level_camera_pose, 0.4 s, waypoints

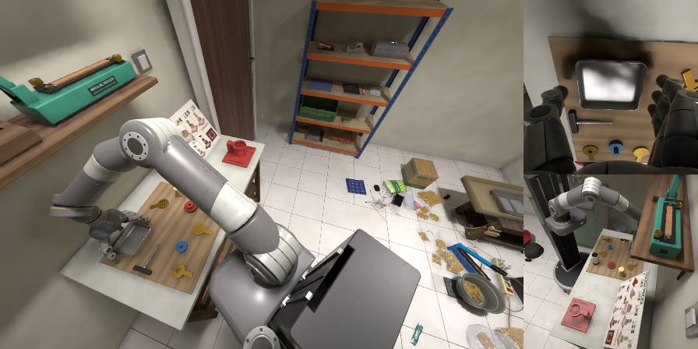R -579 758 256, 0 100 0, 27 0 96, 150, tips 0 -88 176, 30 85 178, 0 85 178, -30 85 178. Base. Camera 1627, 0 79 61, 100 0 0
R355689314500600500527500596150t500500500i500500500m500500500r500500500 B500500500

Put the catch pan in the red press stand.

R355697314499600500527500596150
